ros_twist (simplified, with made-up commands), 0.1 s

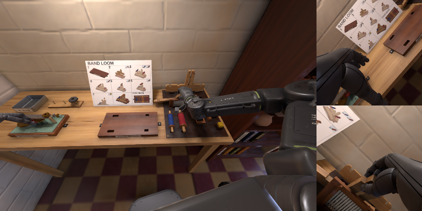R 562 -263 133, 60 -10 -79, 79 -6 61, 9, tips 13 30 105, 18 52 103, 3 52 102, -8 34 55, -18 33 49. L 401 380 237, 0 0 -100, -91 42 0, 81, tips 13 10 103, 18 -89 104, 3 -90 105, -11 -90 102, -24 -88 86. Base. Head -14 46. Camera 130 -19 541, 67 -17 -72, -25 -97 0

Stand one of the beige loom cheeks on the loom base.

right_twist: {linear: {x: 0.072, y: -0.014, z: 0.050}, angular: {x: 0.03, y: 0.53, z: 0.01}}
right_gripper: {position: 0.000}
right_thumb: {thumb_x: 0.000, thumb_y: 0.000, thumb_z: 0.000}
right_index: {index_x: 0.000, index_y: 0.000, index_z: 0.000}
right_middle: {middle_x: 0.000, middle_y: 0.000, middle_z: 0.000}
right_ring: {ring_x: 0.000, ring_y: 0.000, ring_z: 0.000}
right_little: {little_x: 0.000, little_y: 0.000, little_z: 0.000}
left_twist: {linear: {x: 0.000, y: 0.000, z: 0.000}, angular: {x: 0.00, y: 0.00, z: 0.00}}
left_gripper: {position: 0.081}
left_thumb: {thumb_x: 0.000, thumb_y: 0.000, thumb_z: 0.000}
left_index: {index_x: 0.000, index_y: 0.000, index_z: 0.000}
left_middle: {middle_x: 0.000, middle_y: 0.000, middle_z: 0.000}
left_ring: {ring_x: 0.000, ring_y: 0.000, ring_z: 0.000}
left_little: {little_x: 0.000, little_y: 0.000, little_z: 0.000}
cmd_vel: {linear: {x: 0.000, y: 0.000}, angular: {z: 0.00}}
head: {pan: 0.00, tilt: 0.00}
